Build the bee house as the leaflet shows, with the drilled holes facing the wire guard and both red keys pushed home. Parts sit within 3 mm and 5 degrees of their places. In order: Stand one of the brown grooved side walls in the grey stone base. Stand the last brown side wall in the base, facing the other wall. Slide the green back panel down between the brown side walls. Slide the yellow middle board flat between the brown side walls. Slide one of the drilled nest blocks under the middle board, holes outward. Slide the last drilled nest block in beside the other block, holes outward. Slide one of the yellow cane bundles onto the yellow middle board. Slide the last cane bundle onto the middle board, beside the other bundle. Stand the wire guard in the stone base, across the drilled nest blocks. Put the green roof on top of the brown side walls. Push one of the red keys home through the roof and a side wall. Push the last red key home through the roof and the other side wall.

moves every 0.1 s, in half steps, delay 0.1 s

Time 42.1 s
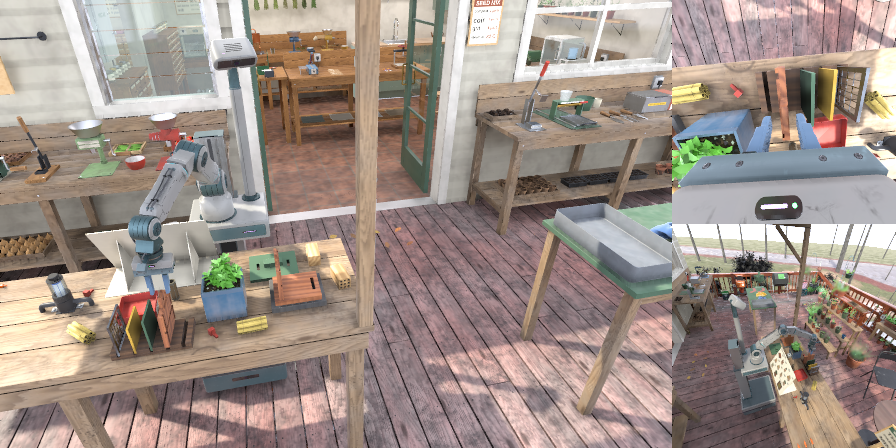C531 R364707500496600499402496479035e376627585

R497558500
R497556500
R497554500
R499544499
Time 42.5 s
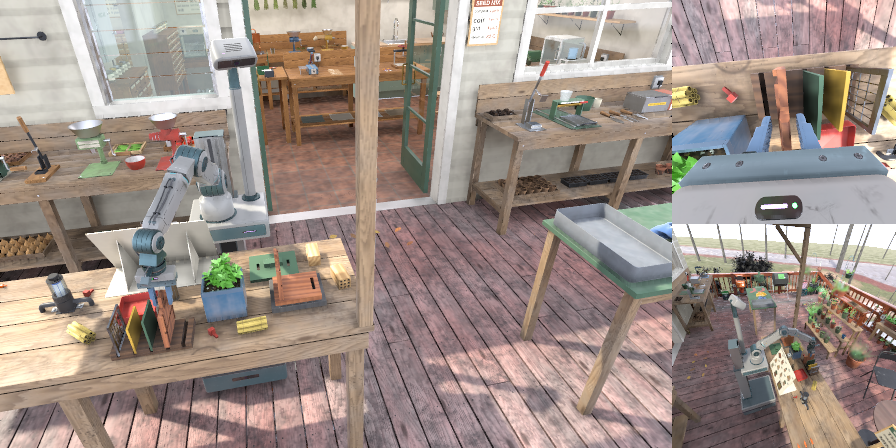C531 R363719500496600499402496479035e376631582

R500530500
R500514500
R499504501
hold
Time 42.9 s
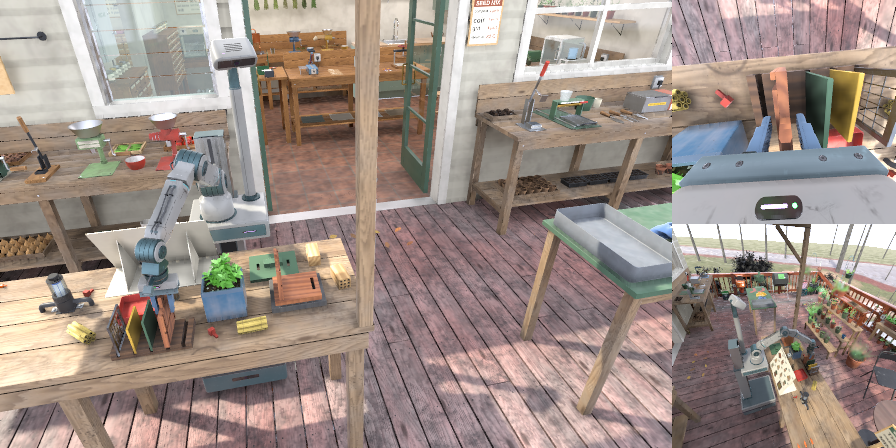C531 R363726500496600499402496479035e376634580

R500500500499500499465
R500500500
hold
hold
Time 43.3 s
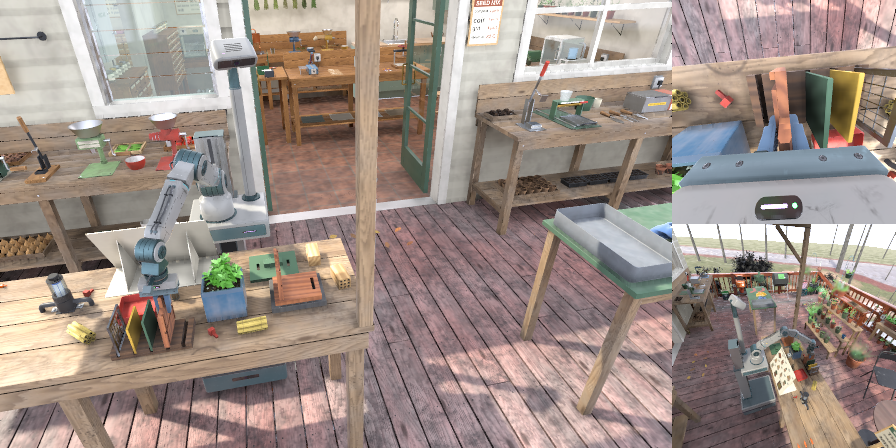C531 R363726500497600499402497479016e376633581

R500496500
R500484500
R500468500
R500452500
R500446500e507484513
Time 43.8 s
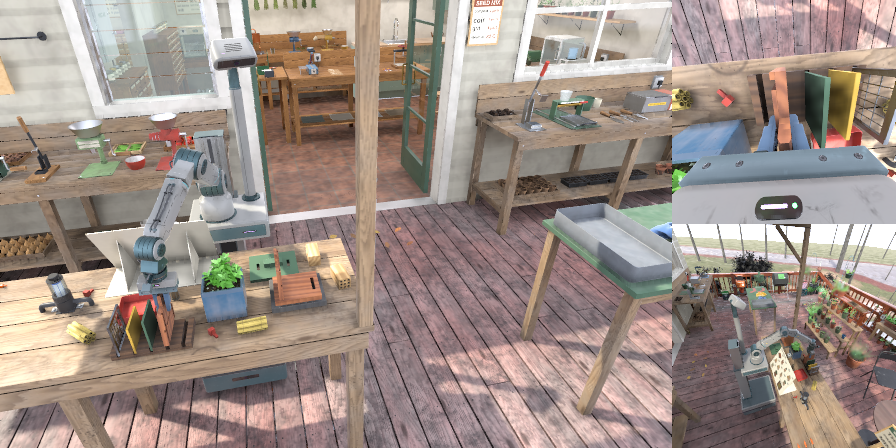C531 R363723500497600499402497479016e376632581

R500462500
hold
hold
hold
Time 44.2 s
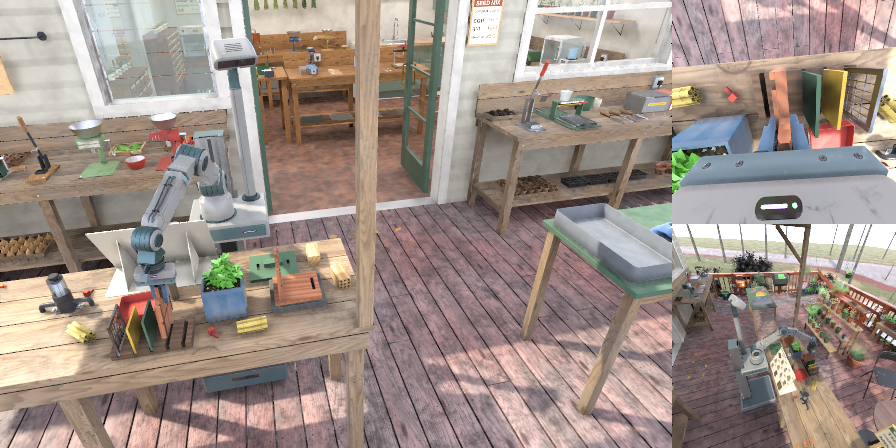C531 R363716500497600499402497479016e376630583

R508488500499494501500
R521474499499486501500
R544458497499472501500
R562452496497460500500
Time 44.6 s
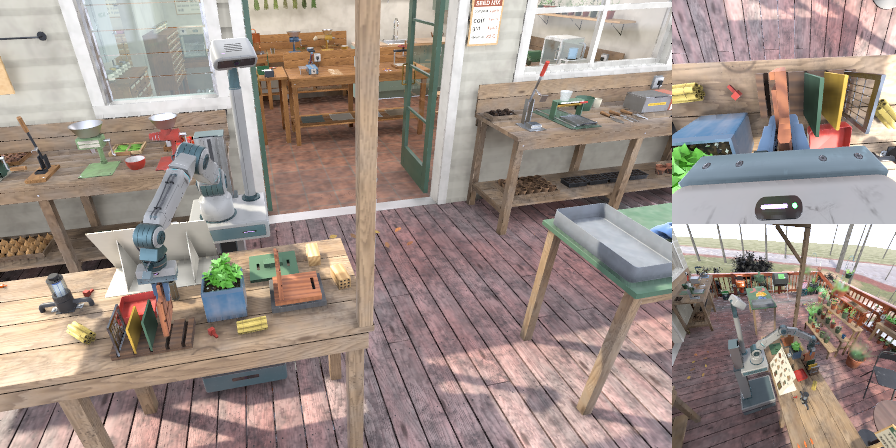C531 R366712500496600498404496473016e377629584

R578454495497450500500
R585458497496444501500
R588464499496442501500
R589466501496442501500
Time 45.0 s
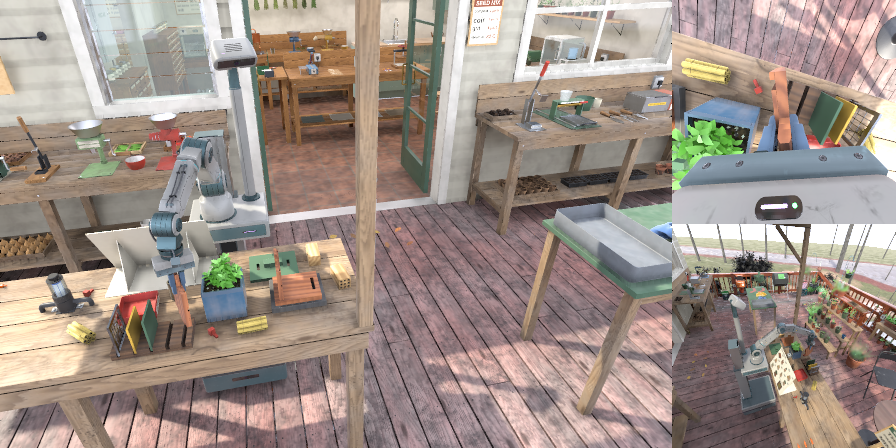C531 R381704499497600494420494441016e381625588

R588468505496444501500
R588470508496444501500
R587472511496442501500
R587474514494442503500
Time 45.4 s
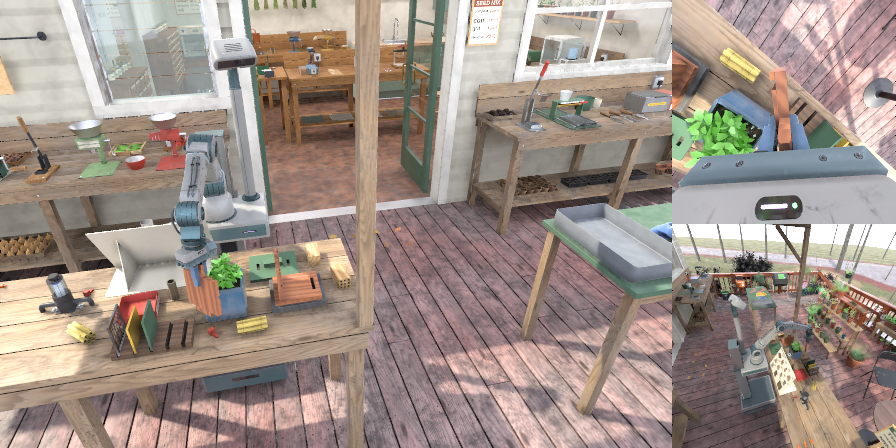C531 R399697501500600490450491414016e385623591

R587476516496442504500
R586478521496442504500
R584478525497442503500
R583482526497444503500
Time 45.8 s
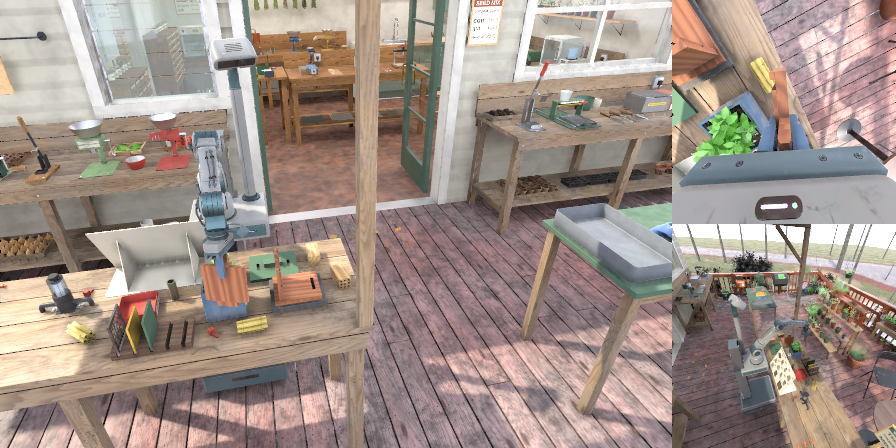C531 R417693505502599487489487401016e389621594

R583484529497444503500
R584488533496442504500
R581490539497442506500
R580490543497442506500
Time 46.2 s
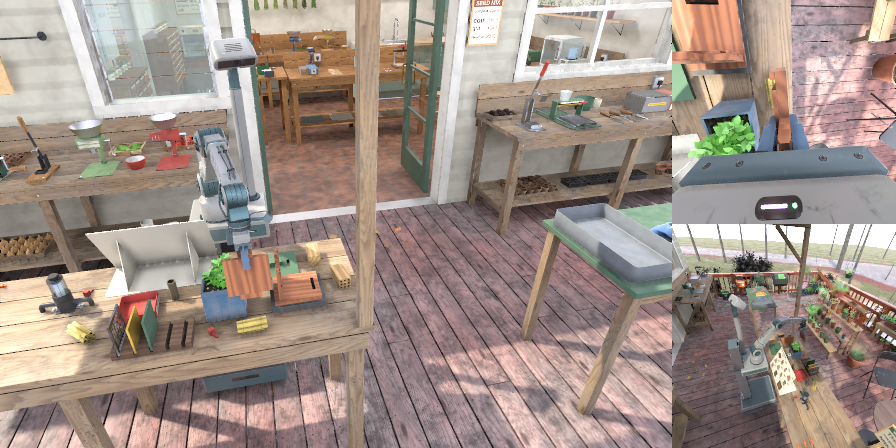C531 R434690512505599486530485406016e392619597

R575494544498442504500
R575498547500442506500
R571502551500442506500e525498515
R572506556500442506500
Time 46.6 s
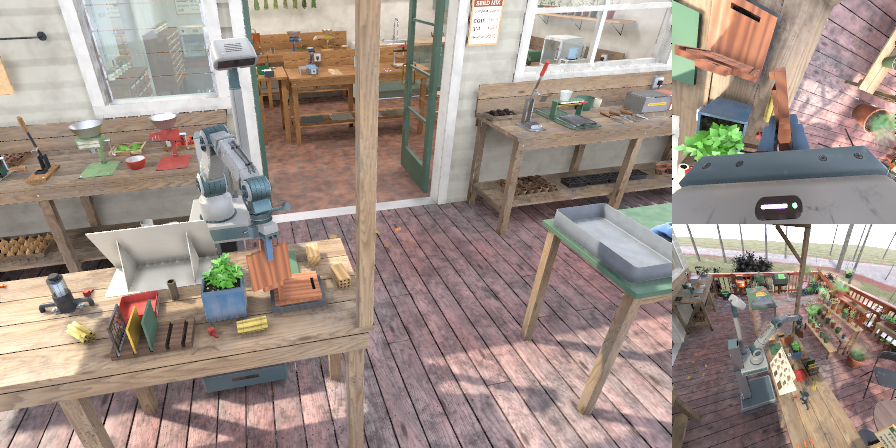C531 R449689521506599487566486426016e396618600

R568510560500442506500
R562516562501444507500
R558522564504444507500
R556528568504444507500
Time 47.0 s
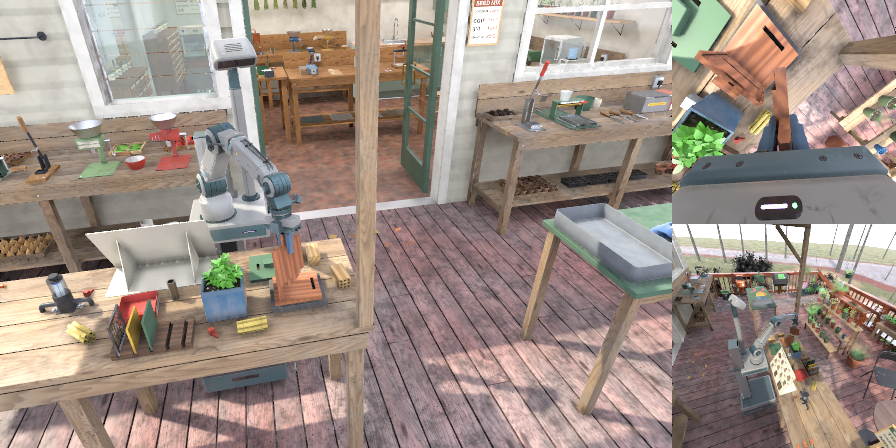C531 R462692534507599490590490458016e400618603

R551536571505444509500
R546542572505444509500
R541556572508448509500
R532564566507452507500
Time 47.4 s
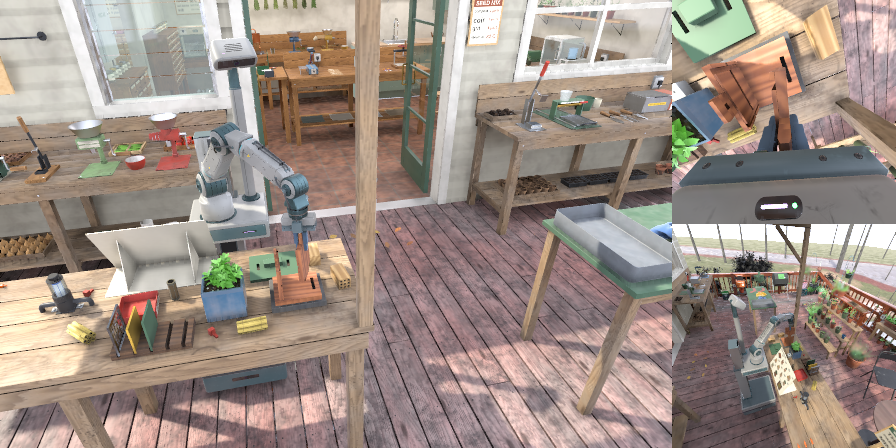C531 R472699548504600496600496497016e404619605

R521568551507464504500
R512562536506476503500
R505544517
R501526507501496501500
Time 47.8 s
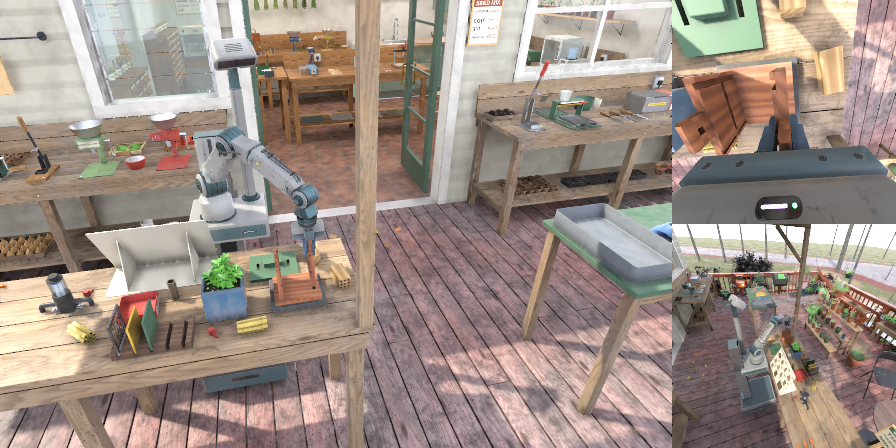C531 R476713558500600500598500520016e408622604

R500508500
hold
hold
hold
R499500499
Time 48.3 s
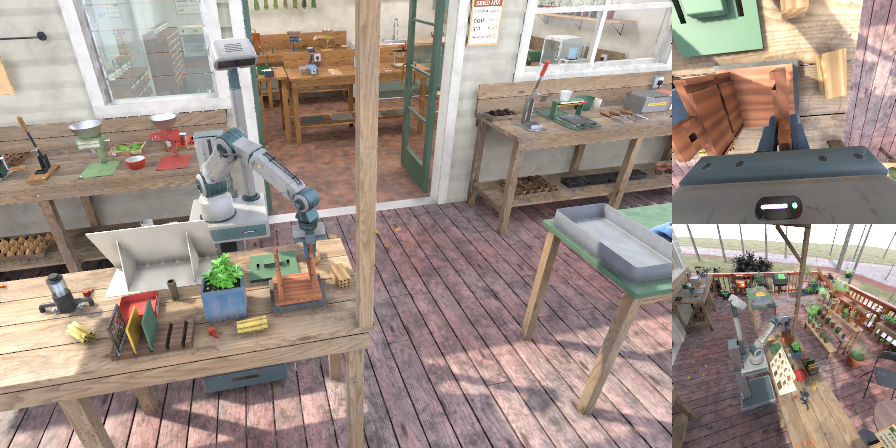C531 R476715558500600501598500521016e409624603

R499504499
R499508499
R499512501
R499512501
R499512501
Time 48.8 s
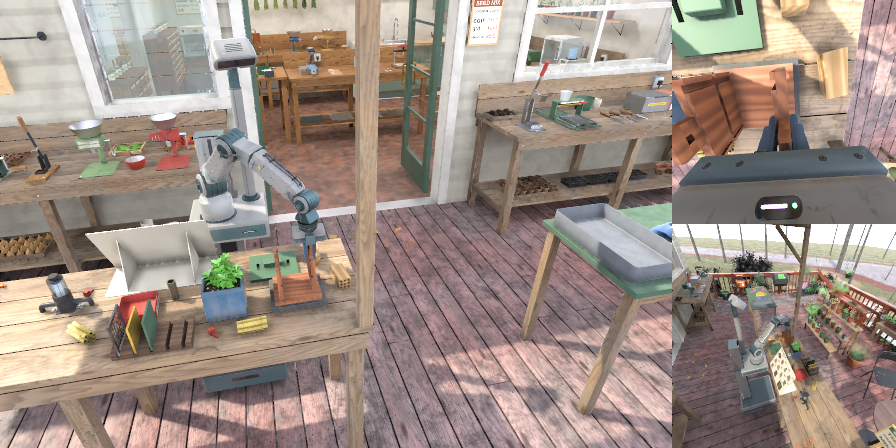C531 R476716558500600501598500521016e409624603

R500510500
R500510500
R500510500
R499512501
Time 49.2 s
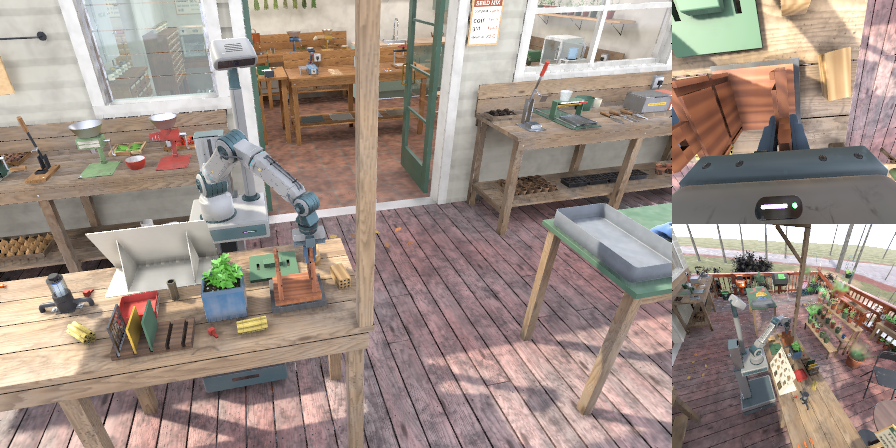C531 R476719558500600501598500521016e410625602

R499512501
R499510499
R500510500
R500508500
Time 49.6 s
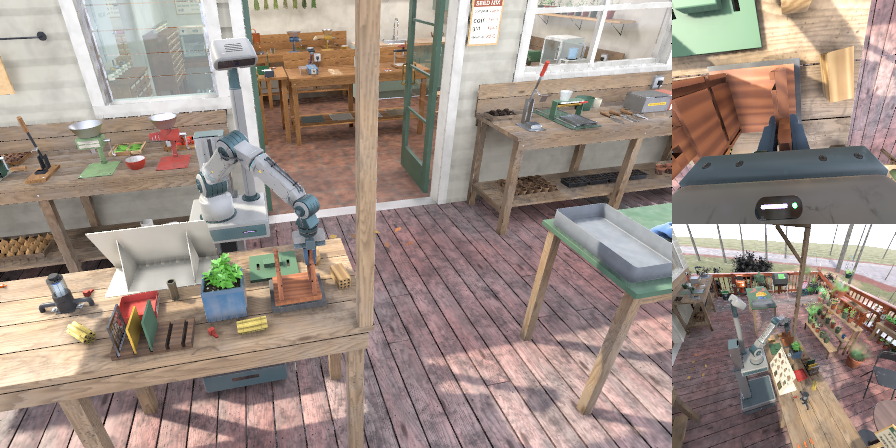C531 R476722558500600501598500521016e410626601

hold
hold
R500500500
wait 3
R500500500500500500516
hold
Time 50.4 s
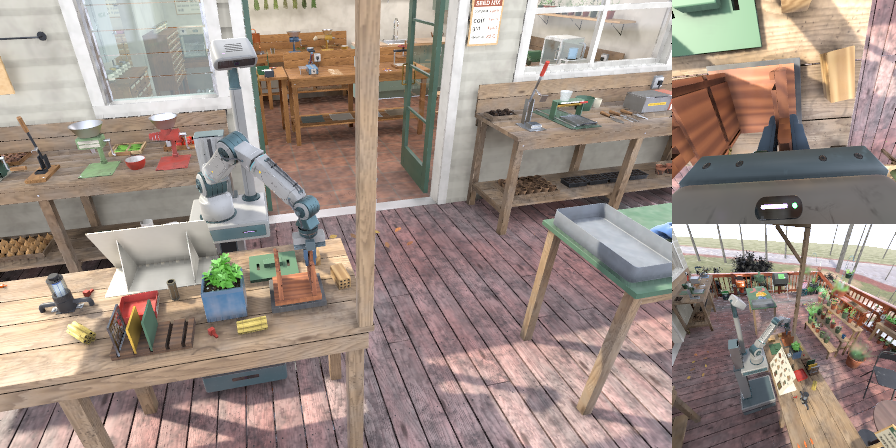C531 R476722558500600501598500521016e410626601

hold
hold
hold
hold
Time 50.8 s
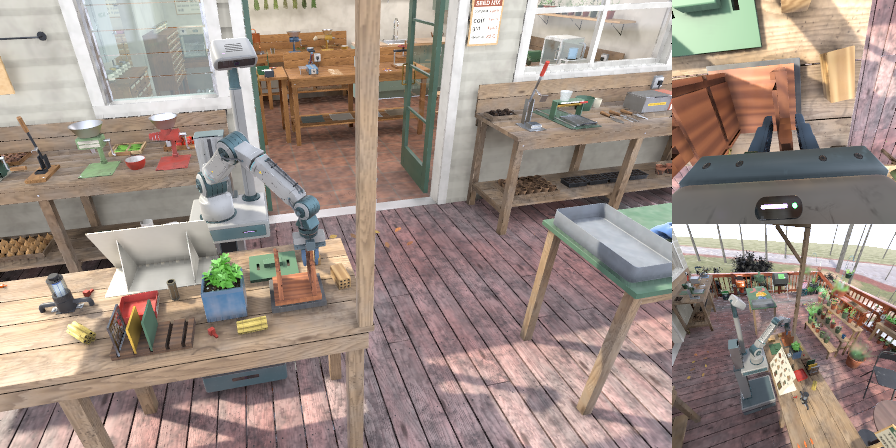C531 R476722558500600501598500521032e410626601

hold
R500492500
R499480501
R499458501
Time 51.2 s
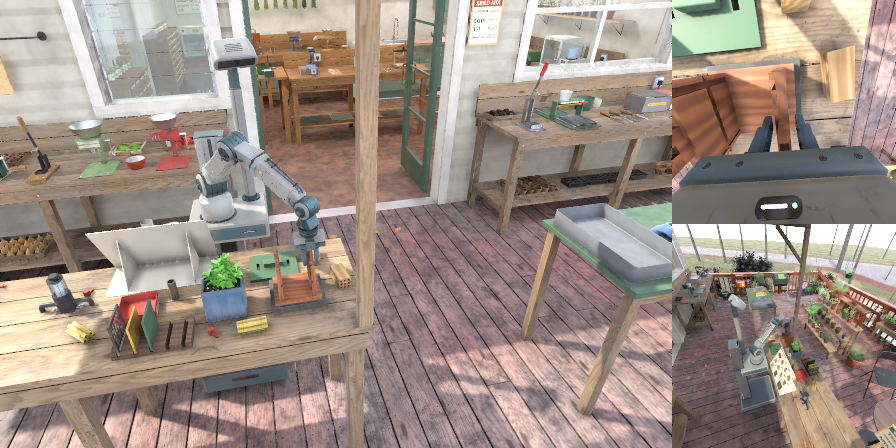C531 R476722558500600501598500521032e410626601

R500440500
R501428499
R497426497500502500500
R489428488500510500500
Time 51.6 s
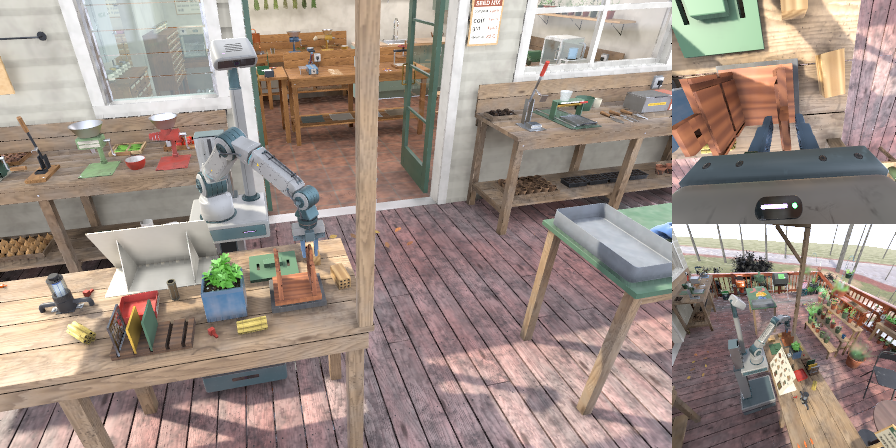C531 R476711558500600501598500521032e408623603

R478436477500520500500
R461450459500534500500
R448466448501546501500
R436480442501554501500
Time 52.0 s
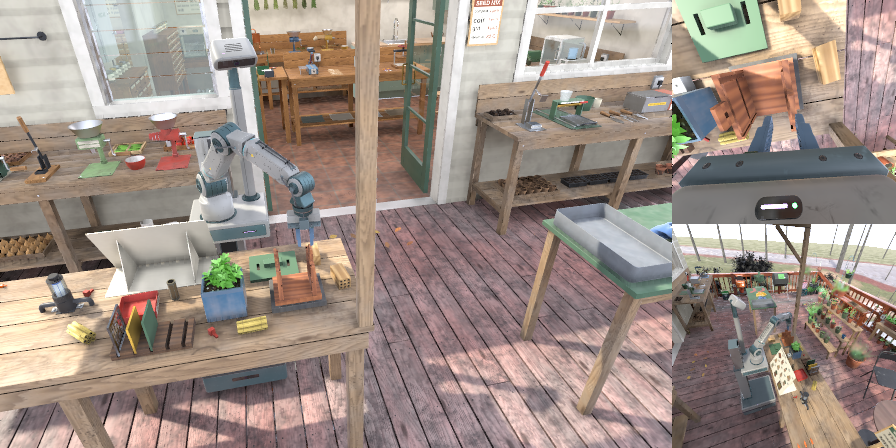C531 R472698554500600500600500508032e404619605

R435486440500556500500
R432492440500558500500
R431494442500556500500
R429498443499556501500
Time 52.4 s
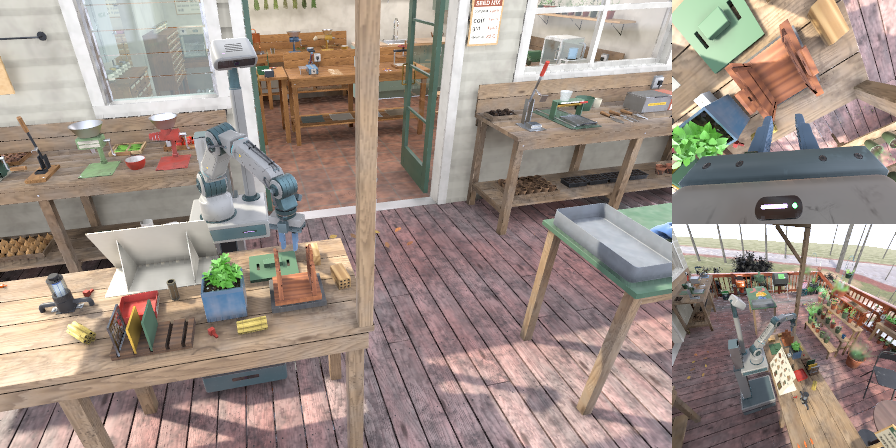C531 R459695541500600501595500469032e400619602

R429498446499556501500
R426500449499556501500
R425502450500556500500
R423504451500556500500
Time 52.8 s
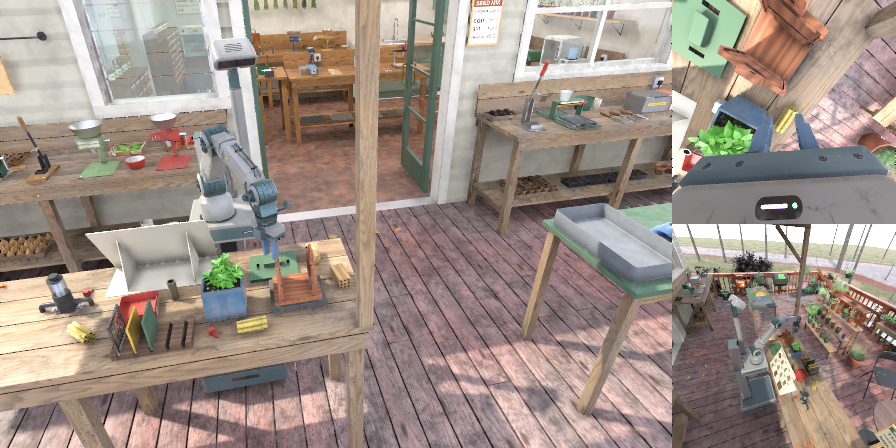C531 R445694530500600501575501434032e396619599

R423504454500556500500
R422504456499556501500
R420504457499556501500
R419506458500556500500
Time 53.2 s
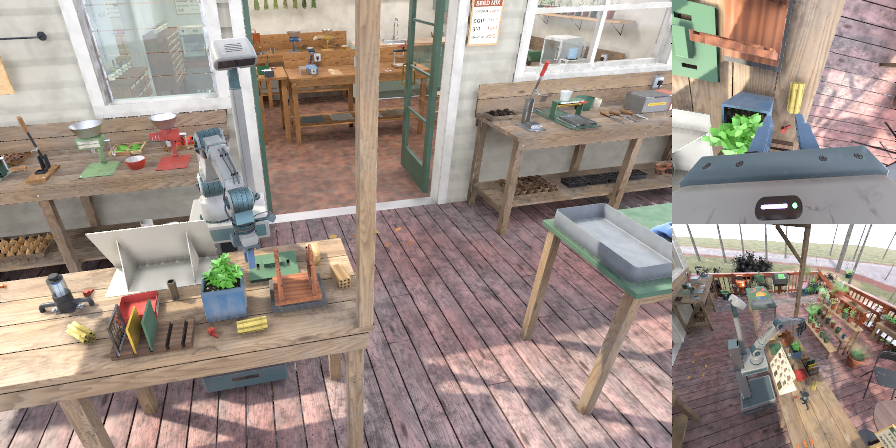C531 R430695520500600501543501410032e391620596

R418508462500556500500e482506487
R417508465500556500500e483506488
R417508468499556499500
R415510468499556499500
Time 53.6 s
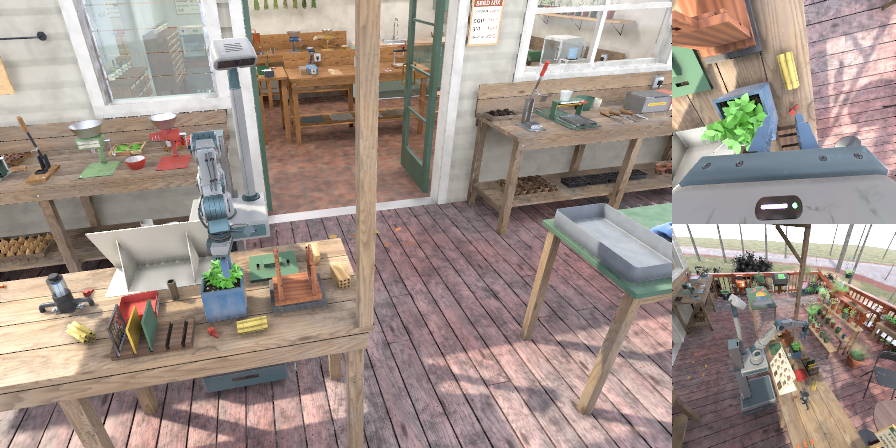C531 R413697512500600501505501400032e387621593

R413510469499556501500
R414510474500556500500
R414512477500554500500
R410514478500554500500
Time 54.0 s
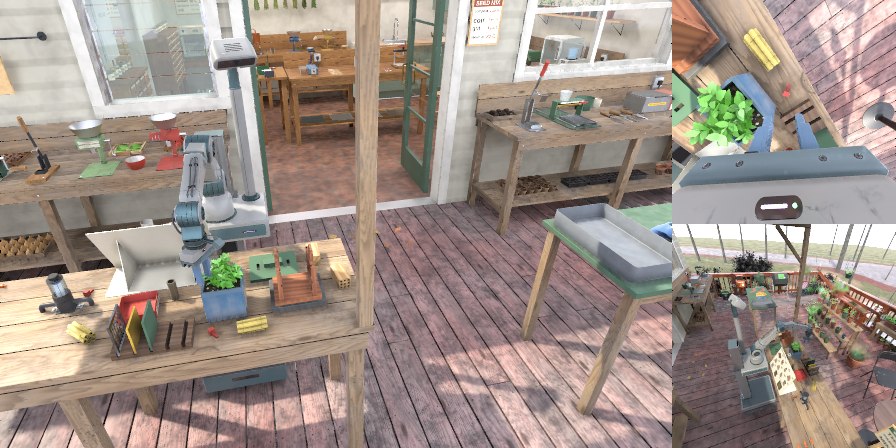C531 R396699505501600500465501406032e382623590

R411514479500556500500
R411516482500556500500
R408518485499556501500
R408520488500554500500
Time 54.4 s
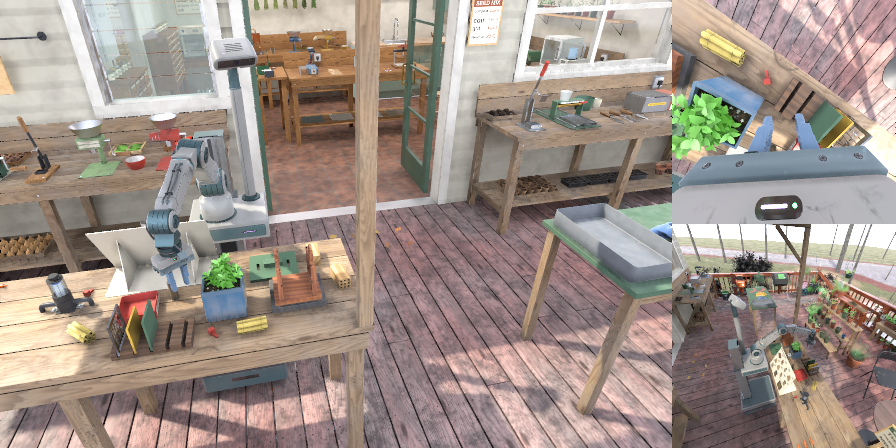C531 R378702501501600500432501427032e376626586

R408524491500554500500
R410530492500554500500
R415536495500550500500
R432546495500540500500
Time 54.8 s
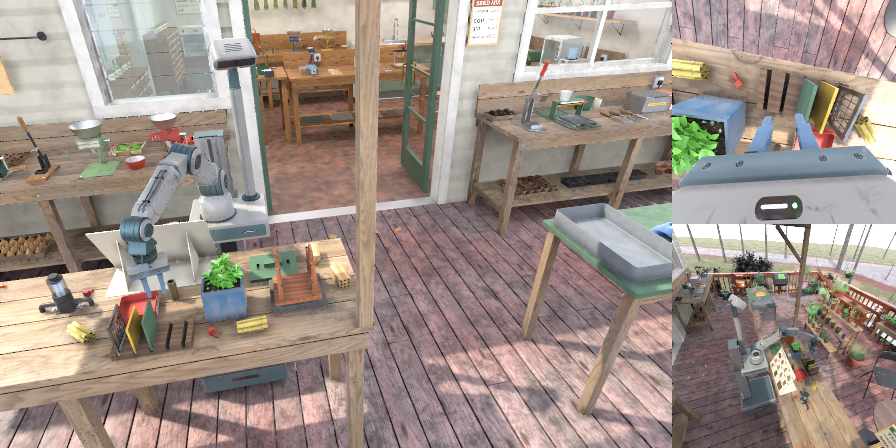C531 R360707498501600500409501459032e370629583

R451552497499530501500
R475544499499516501500
R490528501
R499514501
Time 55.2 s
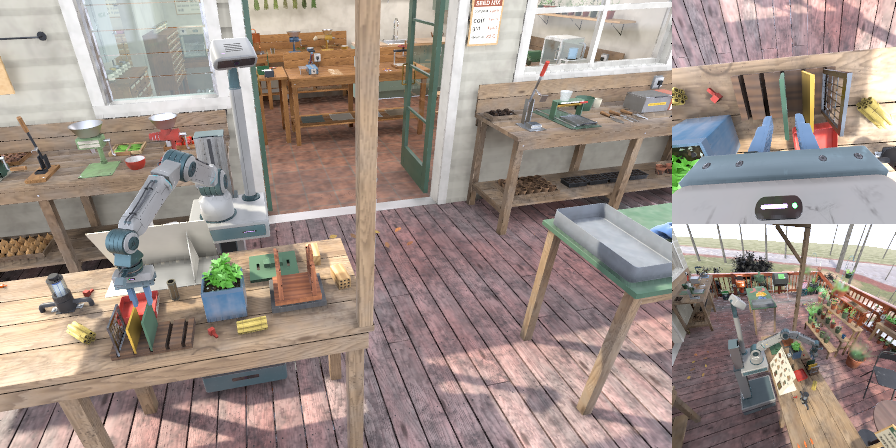C531 R349716497501600500402501480032e366634580

R500506500500500500500
hold
hold
R500506500
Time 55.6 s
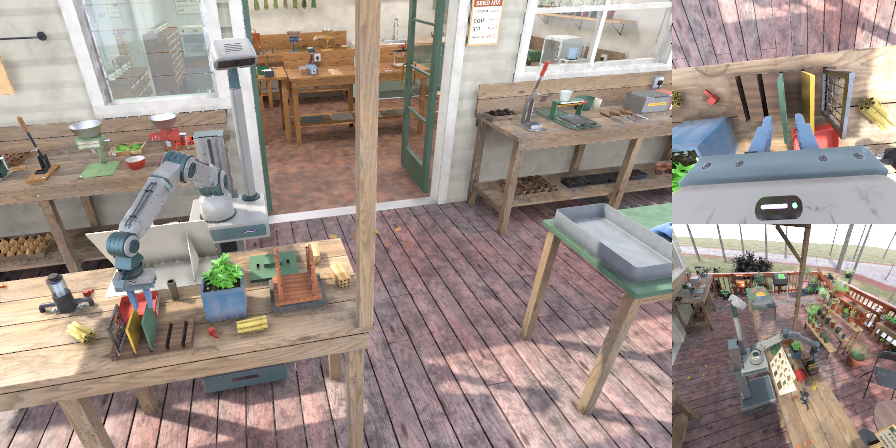C531 R349718497501600500402501480032e366634579

R500516500
R500528500e506514492
R500534500e506514492
R501538499500498500500e504516490
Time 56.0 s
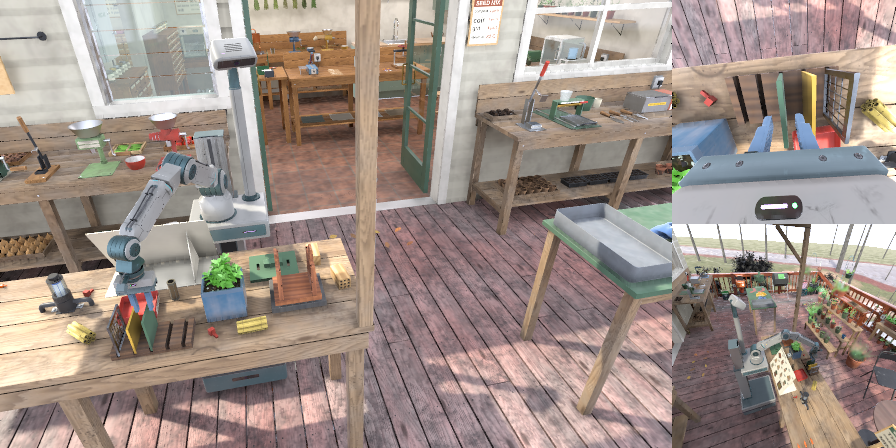C531 R348722497501600500402501480032e366635578

R501538499
R500532500
R500522500
hold
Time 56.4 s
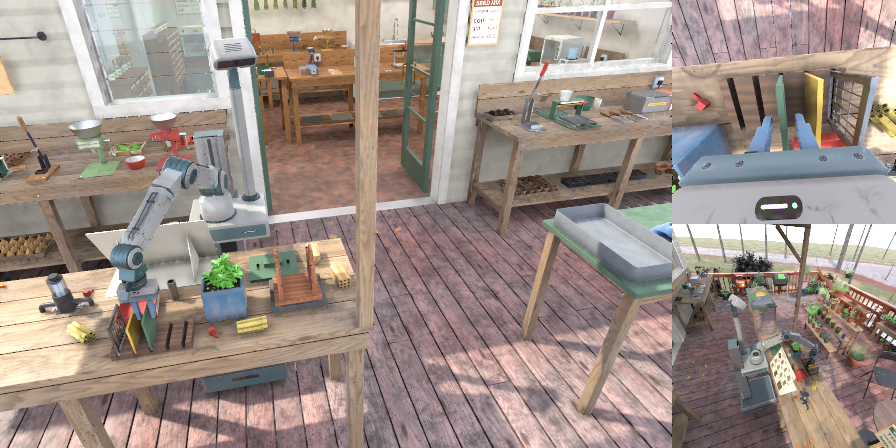C531 R349729497501600500402501479032e367639576

R501504501
hold
R500500500500500500468
hold
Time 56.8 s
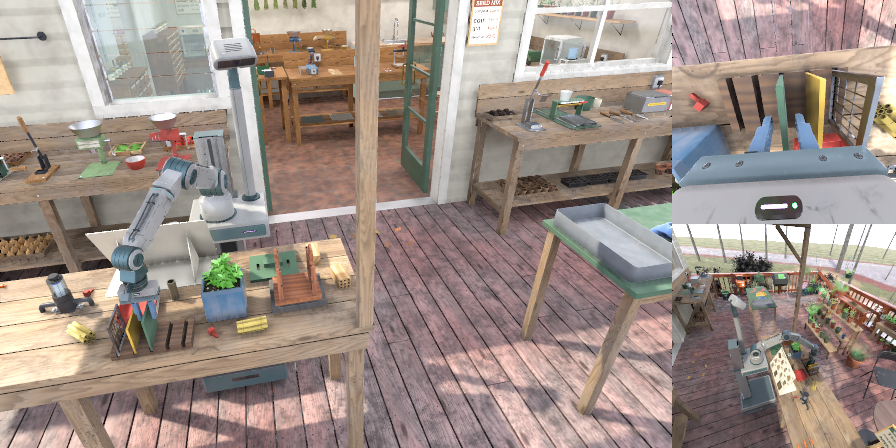C531 R349730497501600500402501480032e367639576

hold
hold
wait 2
R500492500
R500476500
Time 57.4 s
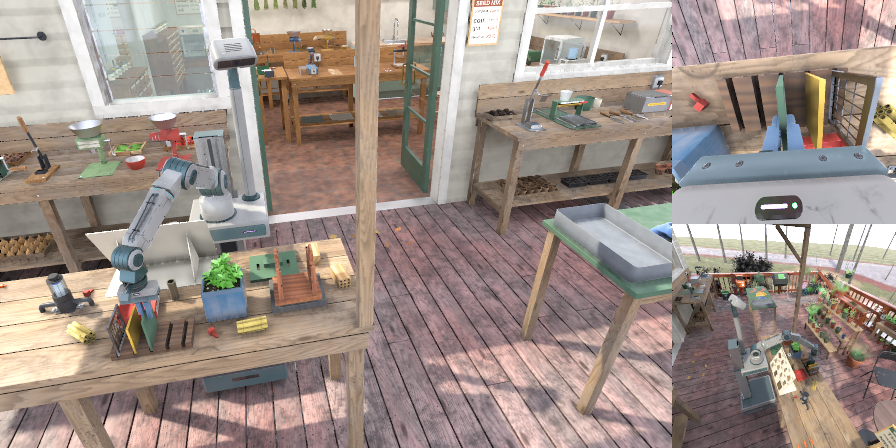C531 R349730497501600500402501480008e367639576

R500458500
R501448501
R500454500
R500474500
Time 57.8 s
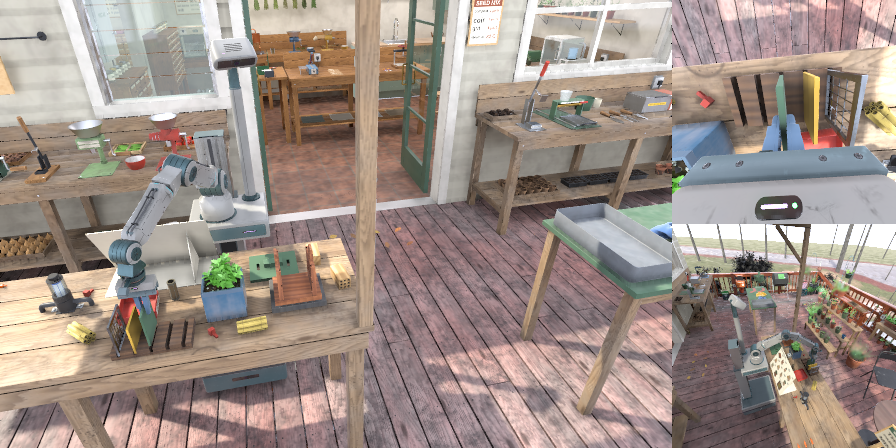C531 R349723497501600500402501480008e367636578

hold
hold
R509484497499502499500
R520466495497506500500
